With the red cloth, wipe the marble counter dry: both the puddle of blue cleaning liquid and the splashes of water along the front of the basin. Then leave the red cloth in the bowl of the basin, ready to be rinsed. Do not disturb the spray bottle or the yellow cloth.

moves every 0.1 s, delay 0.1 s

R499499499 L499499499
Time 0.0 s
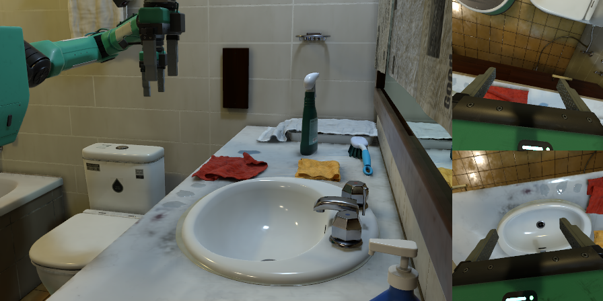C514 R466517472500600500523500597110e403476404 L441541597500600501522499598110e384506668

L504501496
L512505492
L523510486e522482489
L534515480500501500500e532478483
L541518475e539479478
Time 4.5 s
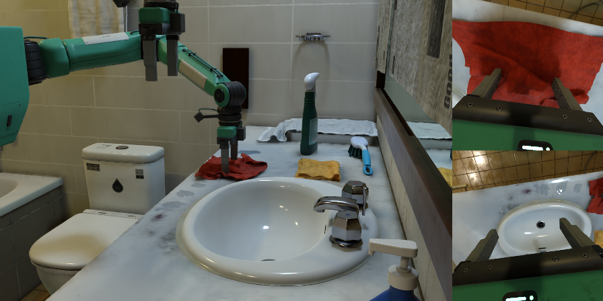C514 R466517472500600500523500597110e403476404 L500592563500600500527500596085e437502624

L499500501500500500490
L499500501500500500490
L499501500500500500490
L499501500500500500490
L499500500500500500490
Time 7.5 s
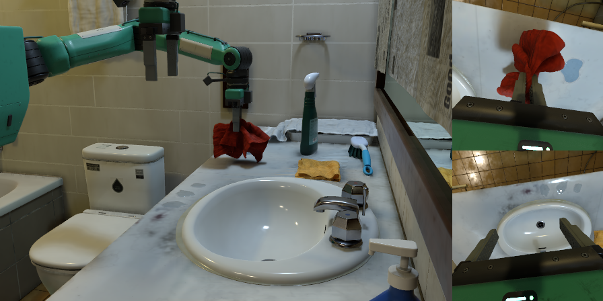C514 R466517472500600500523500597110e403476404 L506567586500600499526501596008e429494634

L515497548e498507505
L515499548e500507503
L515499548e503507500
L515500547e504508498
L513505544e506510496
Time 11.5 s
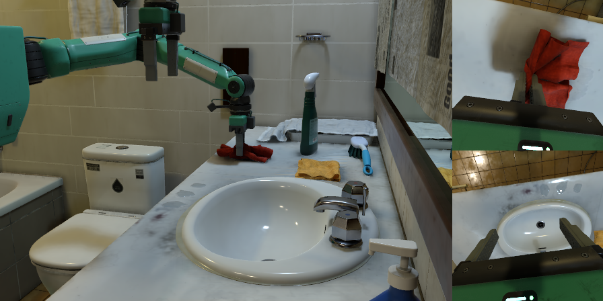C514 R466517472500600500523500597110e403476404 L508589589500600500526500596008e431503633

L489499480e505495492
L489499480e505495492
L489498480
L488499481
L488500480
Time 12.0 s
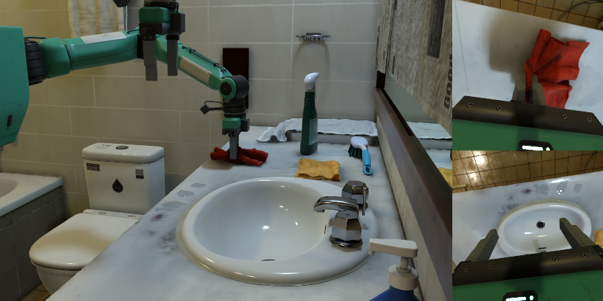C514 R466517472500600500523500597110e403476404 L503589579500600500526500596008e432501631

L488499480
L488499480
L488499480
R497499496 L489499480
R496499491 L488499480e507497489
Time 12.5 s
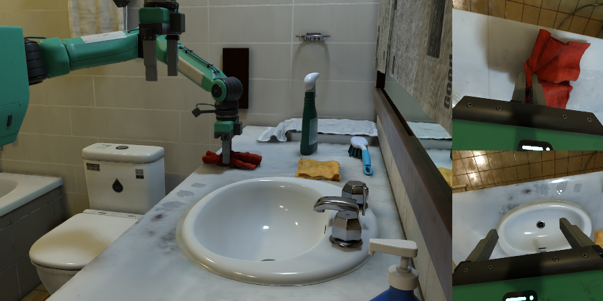C514 R466517472500600500523500597110e403476404 L497589569500600500526500596008e433501629

R495499484 L488499480
R493499478 L488498479
R491499472 L488499480
R490499468 L488499480
R489499464 L489499480
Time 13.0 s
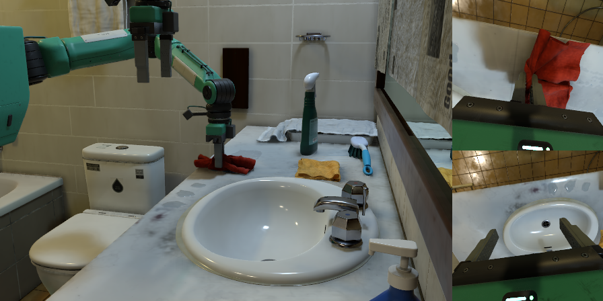C514 R463517462500600500523500597110e399477397 L491590559500600500526500596008e435499626

R488499462 L489499480e507497487
R488500462 L488499480
R488500462e480504478 L488499479
R489499464e481503480 L489499479
R490498467e482504482 L490499479
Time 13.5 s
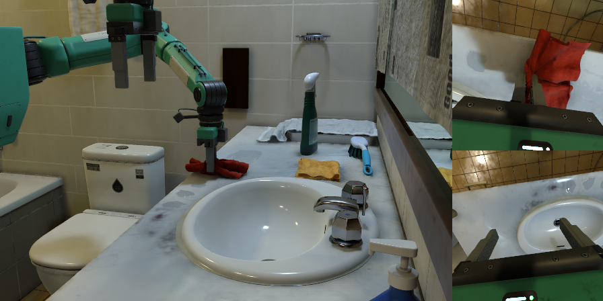C514 R457518442500600500523500597110e389480384 L486590548501600500526500596008e438498621

R491499471 L490499479500500501500
R492499476 L490500478
R494499483 L491499478500500500500
R496499489 L491499478
L491499478e507498482
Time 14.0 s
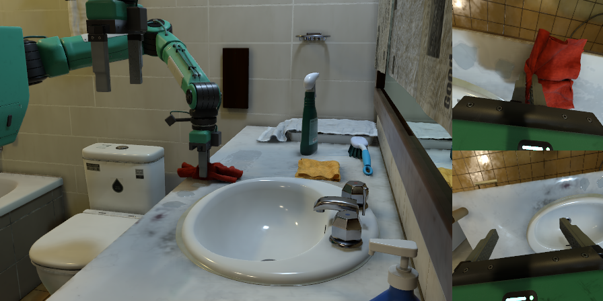C514 R454517429500600500523500597110e381482376 L481590537500600500526500596008e441497613

R498499499 L491500478e507497481
L492499478
R499499500 L492499477
L492499477
L493499477
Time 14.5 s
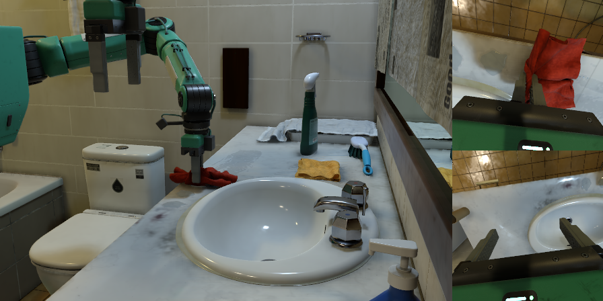C514 R454517428500600500523500597110e380482375 L477590525500600500526500596008e445496604

L493499476
L492499476
L491499477e505500478
L492499477e505500477
L492499477e504500479
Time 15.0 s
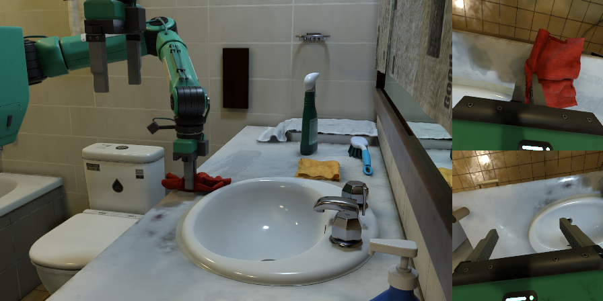C514 R454517428500600500523500597110e380482375 L474590513500600500526500596008e448496594

L492499477
L492499477
L492499477
L492499477
L493499477
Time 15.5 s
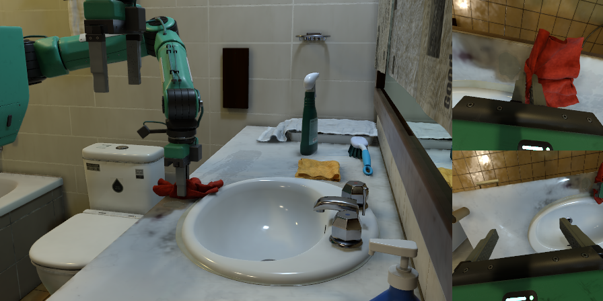C514 R454517428500600500523500597110e380482375 L470590500500600500526500596008e449497584

L493499478e502503477
L492499478e501501478
L492499477e501503476
L492499477e500503479
L492498478e500504478
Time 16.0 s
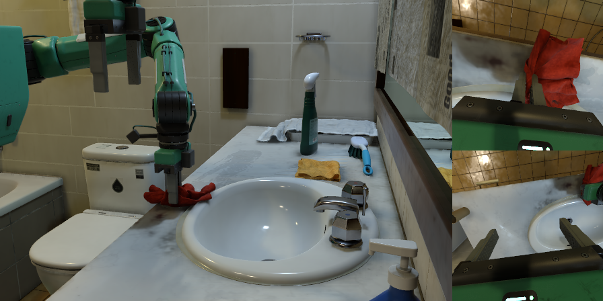C514 R454517428500600500523500597110e380482375 L467590488500600500526499596008e450497573

L492496478e499502480
L493487483
L495476490
L496463494
L496458496e495479500
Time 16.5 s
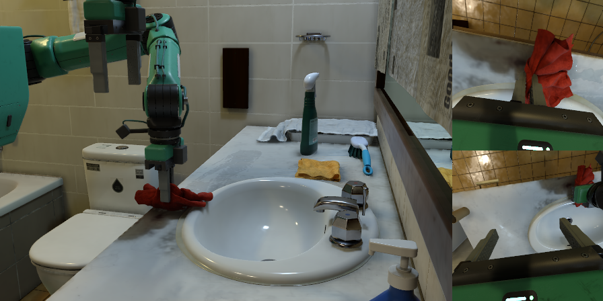C514 R454517428500600500523500597110e380482375 L464583479501600500526500596008e449495565

L493465490500500501500
L489479482
L487494477
L488505478
L493517492
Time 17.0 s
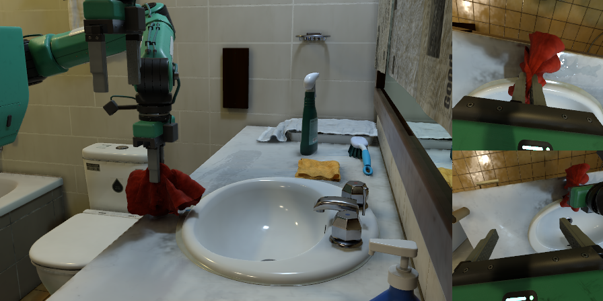C514 R454517428500600500523500597110e380482375 L459571470500600501526499596008e447489560

L498526506e503512500
L501533516
L502534519
L503530517
L502522513
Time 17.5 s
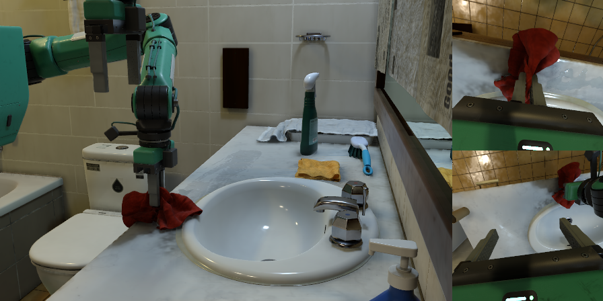C514 R454517428500600500523500597110e380482375 L459587475500600500526500596008e449496560

L500512507
hold
hold
hold
hold
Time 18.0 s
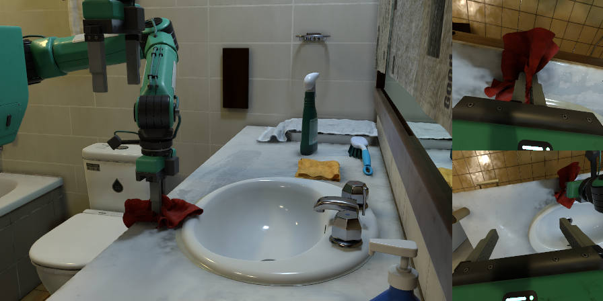C514 R454517428500600500523500597110e380482375 L459590476500600500526500596008e450499562

hold
R499498503
hold
hold
hold
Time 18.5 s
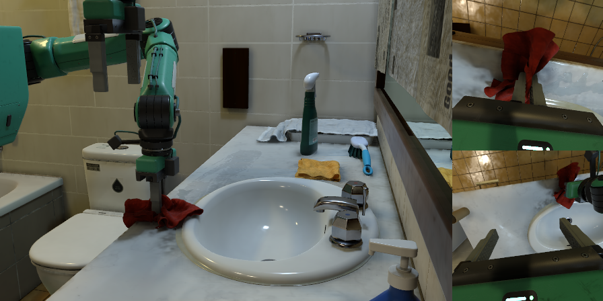C514 R454517429500600500523500597110e380482375 L459590476500600500526500596008e450499562

hold
L501501510
L503500518e501498512
L505499523e500494516
L504498522e500495517
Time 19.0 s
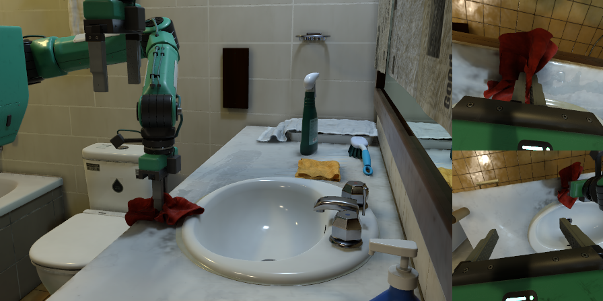C514 R454517429500600500523500597110e380482375 L460590481500600500526500596008e450498565

R499498502 L504498521
L504498519
L504498518
L504498517
L504499517
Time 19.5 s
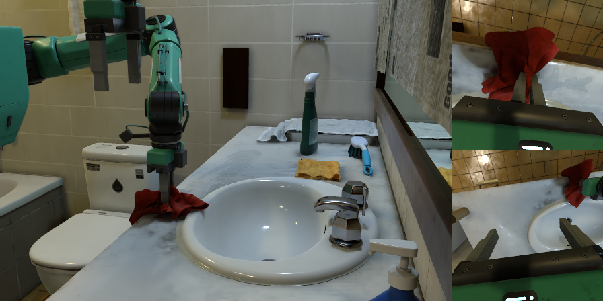C514 R454517429500600500523500597110e380482375 L463590490500600500526500596008e450496573

L504499517
L504499517500500499500
L504499517
L504500517e499499512
L504500517e499499511
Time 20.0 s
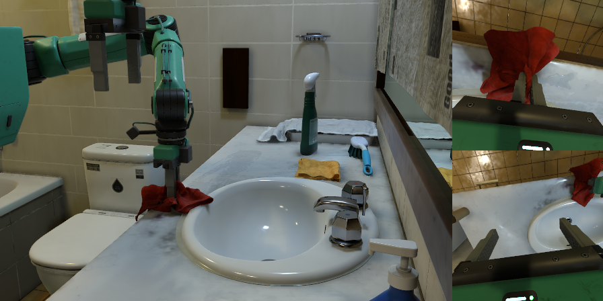C514 R454517429500600500523500597110e380482375 L465590499500600500526500596008e450496581

L504499516e499501511
L504499517e499502512
L504499517e498500513
L504499517
L503499516
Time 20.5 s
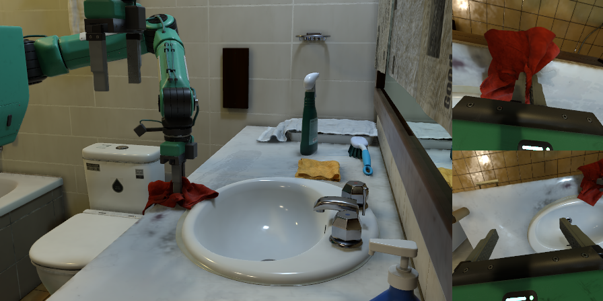C514 R454517429500600500523500597110e380482375 L468590507500600500526500596008e448495589

L504499517
L504499517
L504499517
L504499516
L504500517
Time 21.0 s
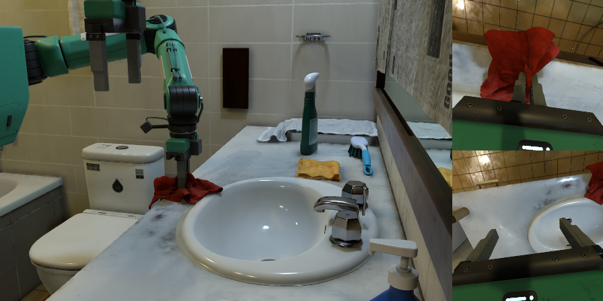C514 R454517429500600500523500597110e380482375 L470590516500600500526500596008e447495596

L504500517e497500511
L503499517e497499510
L503499516e497500510
L504499516
L505499517
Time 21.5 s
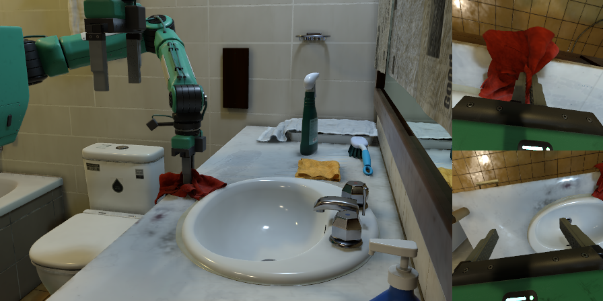C514 R454517429500600500523500597110e380482375 L472590524500600500526500596008e445495603

L505499518
L505499520
L506499521
L508499522
L509499523e495501512
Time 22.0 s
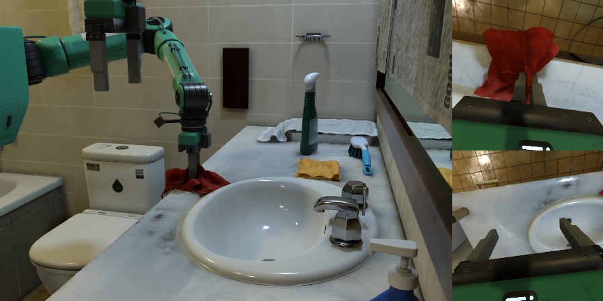C514 R454517429500600500523500597110e380482375 L476590534500600500526500596008e442496611

L510499524e494500513
L511499526e494501513
L513499528
L515499530
L517499531
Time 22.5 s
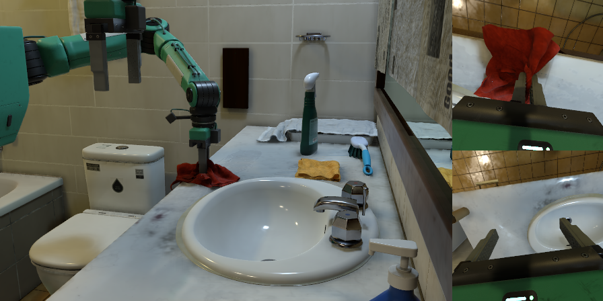C514 R454517429500600500523500597110e380482375 L482589547500600500526500596008e438496619

L518499532
L519498533
L519498533e494512513
L519498533e494514513
L519499533e495511510
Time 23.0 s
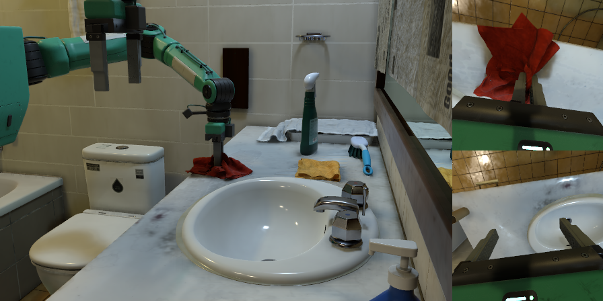C514 R454517429500600500523500597110e380482375 L492589564500600500526500596008e434500628

L519498532e497506506
L519498532e498502503
L518498532
L518499532
L517499532
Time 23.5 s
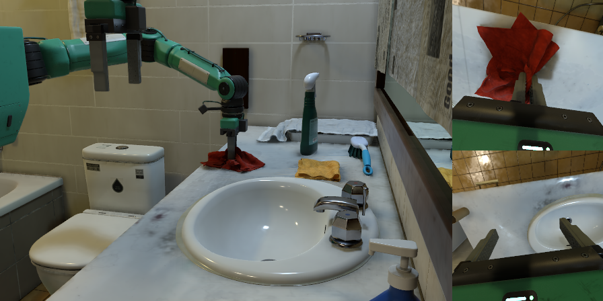C514 R454517429500600500523500597110e380482375 L503589581499600500526500596008e431503633

L516499532
L514498532
L512499532e499502501
L511499532
L510498533501500499500
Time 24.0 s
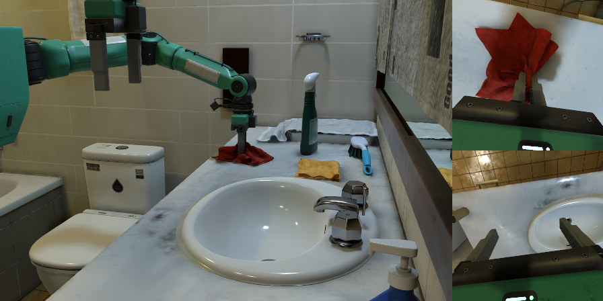C514 R454517429500600500523500597110e380482375 L511589598499600500526500596008e430506635

L508500532
L508499532
L508499531
L507500530e503504497
L506502526
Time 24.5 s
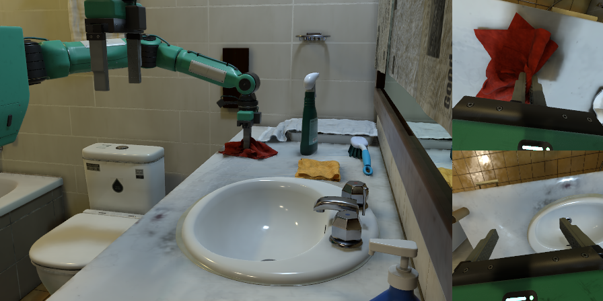C514 R454517429500600500523500597110e380482375 L516589615500600500526500596008e428508637

L505502522
L504503518
L503504516
hold
L499501503
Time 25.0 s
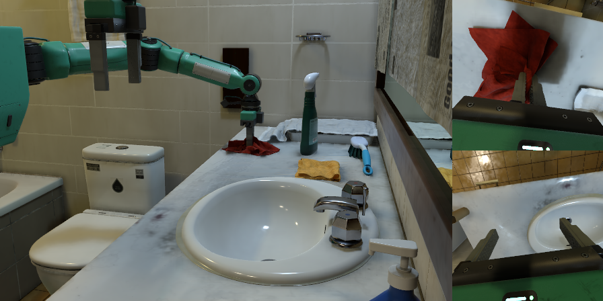C514 R454517429500600500523500597110e380482375 L519591626500600500526500596008e429511636

L499501501
L499501501500500500500
hold
hold
hold
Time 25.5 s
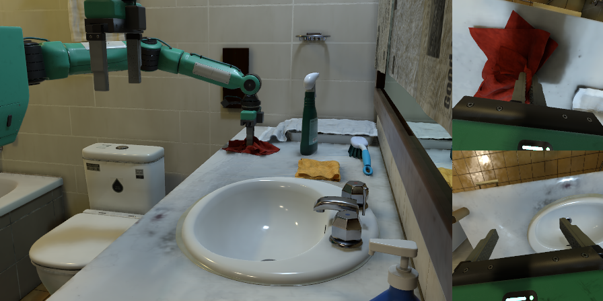C514 R454517429500600500523500597110e380482375 L519591626500600500526500596008e429511636

hold
hold
hold
hold
hold
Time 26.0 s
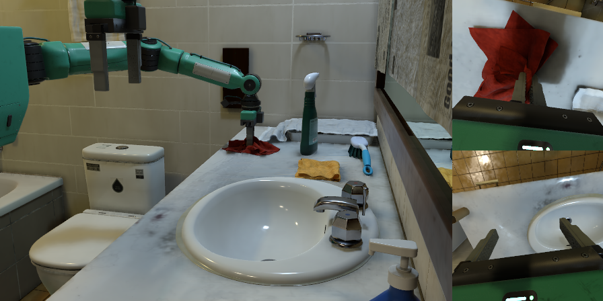C514 R454517429500600500523500597110e380482375 L519591626500600500526500596008e429511636

hold
hold
hold
hold
L498491496
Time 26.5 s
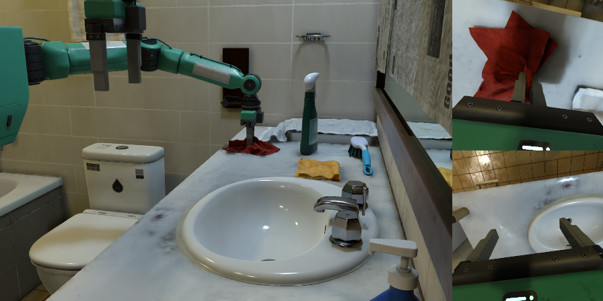C514 R454517429500600500523500597110e380482375 L519591626500600500526500596008e429511636

L497480492
L496465485e499483500
L495456479e498478499
L495456467
L495466458
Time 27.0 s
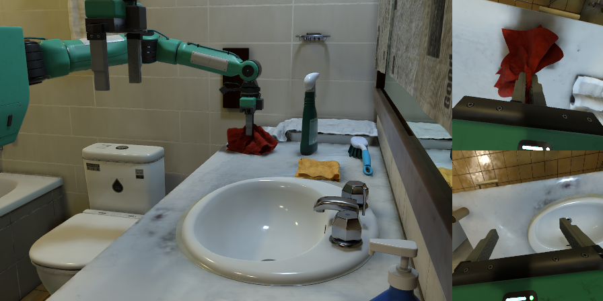C514 R454517429500600500523500597110e380482375 L518577619500600500526500596008e427504638

L496480449500500500500
L496492445e511492483
L496498442499500499500e514494480
L497500442e516497477
R498499499 L496502442499500499500e517498475
